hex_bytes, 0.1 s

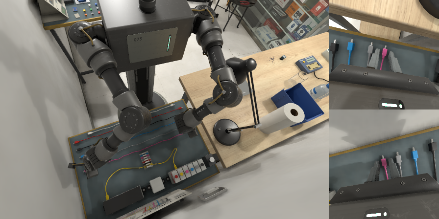R -310 1004 49, -40 90 -16, -38 0 93, 26. L 284 1003 292, 39 91 16, 38 0 -93, 26. Base. Camera 1020, 10 92 39, 99 -11 0

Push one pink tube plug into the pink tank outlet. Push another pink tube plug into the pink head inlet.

7F68027FE800800800FFF8058027FE800800800FFF800800800
